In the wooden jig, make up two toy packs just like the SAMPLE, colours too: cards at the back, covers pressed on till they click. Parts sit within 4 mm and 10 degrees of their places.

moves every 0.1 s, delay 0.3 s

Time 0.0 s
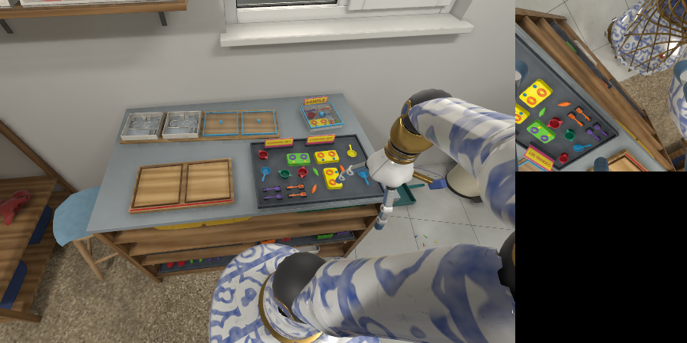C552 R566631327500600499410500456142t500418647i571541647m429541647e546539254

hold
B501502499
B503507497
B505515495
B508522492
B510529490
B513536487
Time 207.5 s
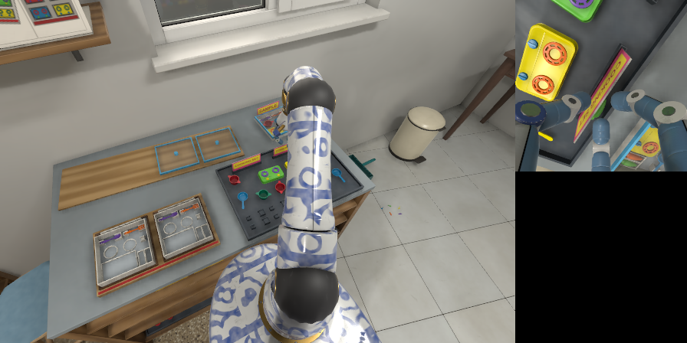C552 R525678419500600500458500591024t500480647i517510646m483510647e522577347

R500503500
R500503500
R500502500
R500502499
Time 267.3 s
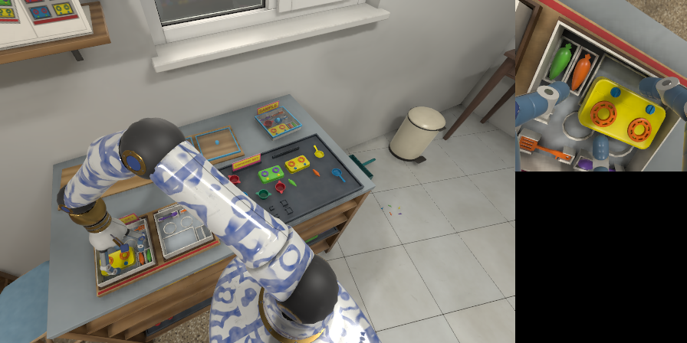C552 R399685309509598480408501460074t500457646i542524646m462522647e457572312

R504500491
R502500493
hold
R500499500i499500500
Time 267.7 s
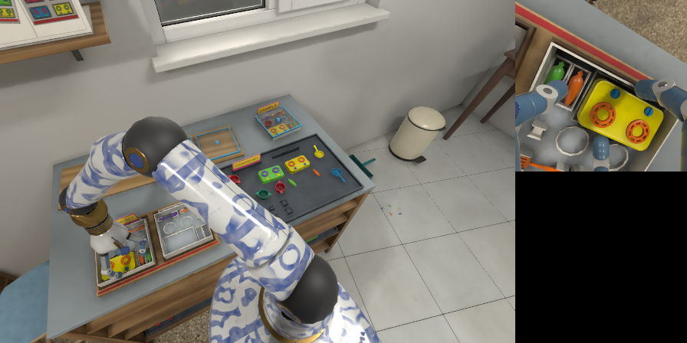C552 R401685305511597477409501460073t500456647i539522646m462522647e457572313

R499497502m503501500
R499497502
Rm502500500
Rm500499500
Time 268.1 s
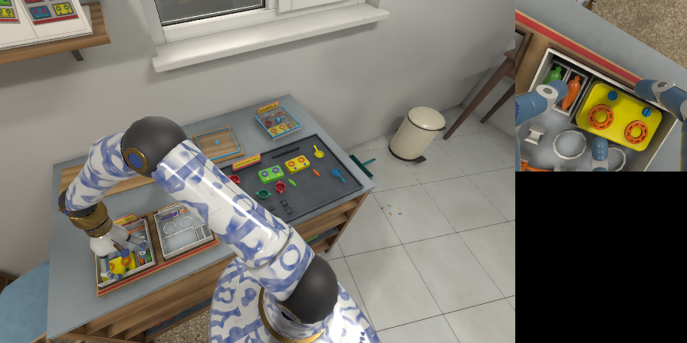C552 R401685304511597477408501460074t500456647i539522646m460522647e457572313

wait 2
R501487501t500506500i495497500m505497500
R504476503500501500500t500511500i490494500m510495500
R518480513502504500500t500504499i496497499m505498499
R534491525503507499500t500502500i499499500m501499500
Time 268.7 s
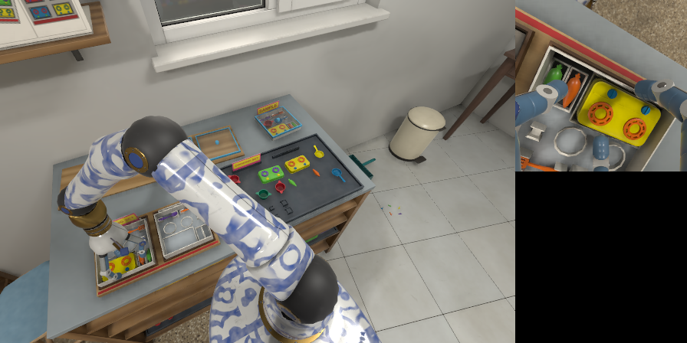C552 R401684304511597477409501460072t500456647i538522647m462522647e457572313

R544497532504509499500t500503500i497498500m503498500
R547499535504511499500t500504499m504497499
R549500536505513499500t500502500i499500500m502499500
R549500536505514499500t500501500i499500500m501499500
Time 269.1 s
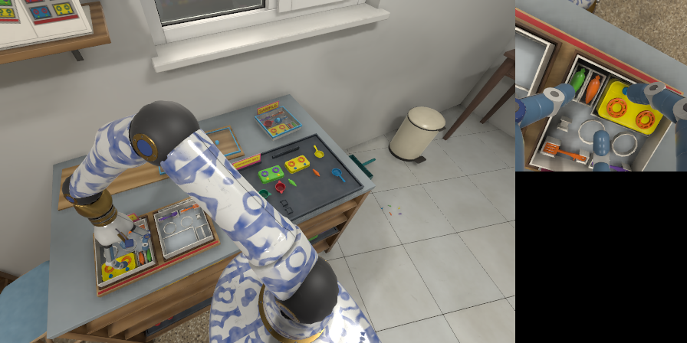C552 R409677310510597479406502465058t500463646i532518646m468519646e465564313

R549500535505514499500t500504499i495497499m505497499
R549500535505515499500t500501500i498499500m502499500
R549500535506516499500i500500501m499501500
R549500536506515499500i502501501
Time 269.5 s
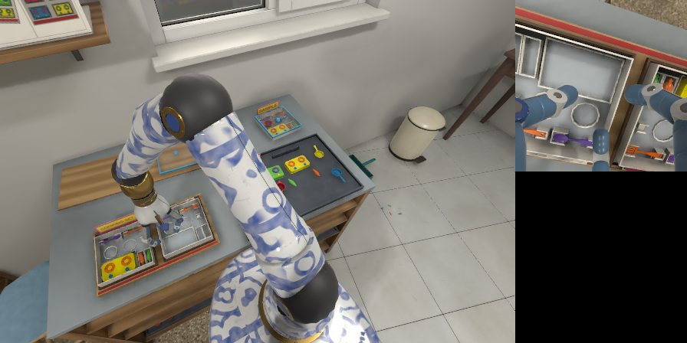C552 R429677325506598484401504483052t500466646i530517646m471517646e477555315

R548500536505515499500
R548500536505515500500
R549500535505514501500
R548500534504513501500
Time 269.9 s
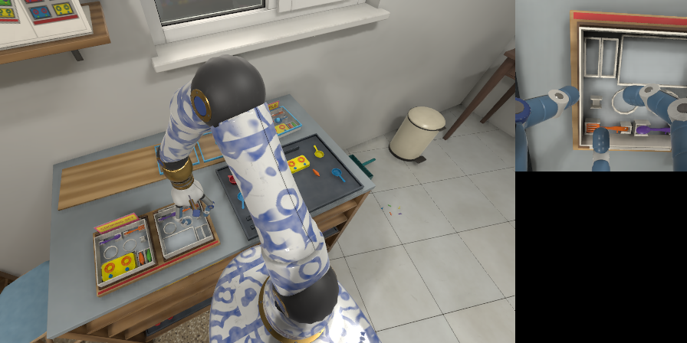C552 R450677341504599490400504506049t500468646i528516647m472516646e488550316

R544502532504512500500
R538507528503510500500
R526515520503507500500
R515521511502505500500
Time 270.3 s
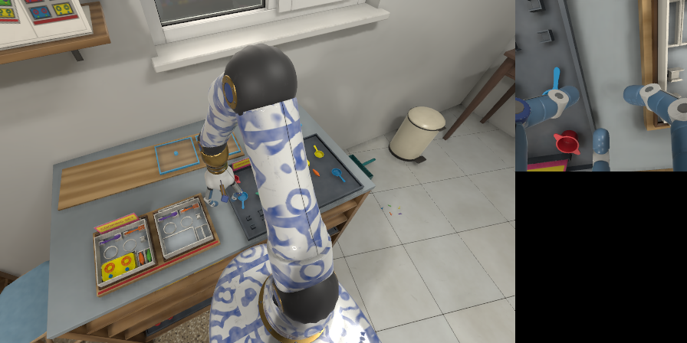C552 R471677356501600496404502528050t500467646i529517647m471517646e498548319

R506515504
hold
hold
hold
